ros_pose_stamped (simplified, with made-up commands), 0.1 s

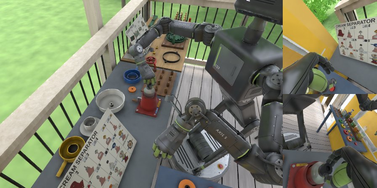R 401 -236 219, -1 1 -100, -33 94 1, 27, tips 16 28 123, 23 70 125, 6 69 124, -10 40 64, -21 39 58. L 527 247 323, 5 2 -100, -94 -33 -5, 17, tips 15 -31 124, 24 -63 125, 6 -63 125, -10 -40 66, -21 -39 60. Base. Camera 697 518 964, -21 -66 -72, -95 31 -1
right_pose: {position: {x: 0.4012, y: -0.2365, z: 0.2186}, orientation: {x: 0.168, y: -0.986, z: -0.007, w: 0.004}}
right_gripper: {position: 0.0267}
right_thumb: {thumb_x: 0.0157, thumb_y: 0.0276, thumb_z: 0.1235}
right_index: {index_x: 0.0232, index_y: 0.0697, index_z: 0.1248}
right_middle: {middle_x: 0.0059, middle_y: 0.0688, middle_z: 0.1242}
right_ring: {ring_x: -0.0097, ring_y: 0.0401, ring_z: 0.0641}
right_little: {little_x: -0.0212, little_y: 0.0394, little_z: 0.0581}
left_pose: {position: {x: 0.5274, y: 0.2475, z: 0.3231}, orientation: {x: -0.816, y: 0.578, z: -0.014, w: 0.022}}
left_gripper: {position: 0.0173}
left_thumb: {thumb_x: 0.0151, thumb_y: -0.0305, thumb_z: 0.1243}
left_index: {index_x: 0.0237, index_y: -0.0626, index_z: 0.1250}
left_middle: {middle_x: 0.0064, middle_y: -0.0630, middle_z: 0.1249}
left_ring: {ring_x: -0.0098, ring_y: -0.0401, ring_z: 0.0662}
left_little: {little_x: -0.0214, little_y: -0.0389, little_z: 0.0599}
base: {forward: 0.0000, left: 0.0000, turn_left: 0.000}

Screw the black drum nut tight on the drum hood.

right_pose: {position: {x: 0.3999, y: -0.2364, z: 0.2185}, orientation: {x: 0.111, y: -0.994, z: -0.005, w: 0.005}}
right_gripper: {position: 0.0104}
right_thumb: {thumb_x: 0.0170, thumb_y: 0.0441, thumb_z: 0.1192}
right_index: {index_x: 0.0224, index_y: 0.0603, index_z: 0.1234}
right_middle: {middle_x: 0.0059, middle_y: 0.0614, middle_z: 0.1221}
right_ring: {ring_x: -0.0097, ring_y: 0.0401, ring_z: 0.0612}
right_little: {little_x: -0.0210, little_y: 0.0394, little_z: 0.0569}
left_pose: {position: {x: 0.5269, y: 0.2479, z: 0.3232}, orientation: {x: -0.816, y: 0.578, z: -0.015, w: 0.022}}
left_thumb: {thumb_x: 0.0152, thumb_y: -0.0308, thumb_z: 0.1250}
left_index: {index_x: 0.0235, index_y: -0.0620, index_z: 0.1249}
left_middle: {middle_x: 0.0065, middle_y: -0.0631, middle_z: 0.1249}
left_ring: {ring_x: -0.0097, ring_y: -0.0403, ring_z: 0.0659}
left_little: {little_x: -0.0212, little_y: -0.0389, little_z: 0.0600}
base: {forward: -0.0001, left: -0.0001, turn_left: 0.000}
